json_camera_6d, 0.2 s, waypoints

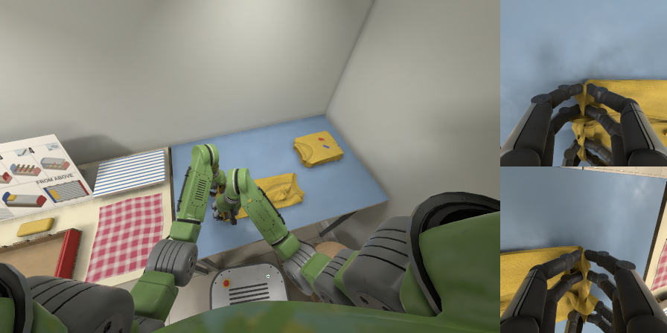R -111 193 738, -31 59 75, -92 1 -40, 1, tips 18 -9 144, 18 8 145, -18 10 145, -18 -7 144. L -140 105 801, 3 55 84, 97 -22 11, 1, tips 19 10 145, 18 -8 144, -18 -10 144, -18 8 144. Base. Head -8 56. Camera 1537, 0 -56 -83
{"right": {"position": [-0.111, 0.193, 0.738], "rotation": [0.244, 0.809, -0.535, -0.918, 0.014, -0.397], "gripper": 0.001, "thumb": [0.018, -0.009, 0.144], "index": [0.018, 0.008, 0.145], "middle": [-0.018, 0.010, 0.145], "ring": [-0.018, -0.007, 0.144]}, "left": {"position": [-0.140, 0.105, 0.801], "rotation": [-0.247, -0.807, 0.536, 0.969, -0.223, 0.110], "gripper": 0.001, "thumb": [0.019, 0.010, 0.145], "index": [0.018, -0.008, 0.144], "middle": [-0.018, -0.010, 0.144], "ring": [-0.018, 0.008, 0.144]}, "base": [0.000, 0.000, 0.000], "head": [-0.140, 0.978]}

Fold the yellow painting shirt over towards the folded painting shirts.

{"right": {"position": [-0.102, 0.183, 0.726], "rotation": [0.244, 0.808, -0.537, -0.918, 0.014, -0.397], "gripper": 0.000, "thumb": [0.018, 0.012, 0.133], "index": [0.018, -0.024, 0.123], "middle": [-0.018, -0.023, 0.124], "ring": [-0.018, 0.024, 0.124]}, "left": {"position": [-0.131, 0.093, 0.788], "rotation": [-0.247, -0.804, 0.541, 0.968, -0.232, 0.096], "gripper": 0.000, "thumb": [0.019, -0.012, 0.133], "index": [0.018, 0.022, 0.125], "middle": [-0.018, 0.022, 0.125], "ring": [-0.018, -0.024, 0.124]}, "base": [0.000, 0.000, 0.000], "head": [-0.143, 0.978]}
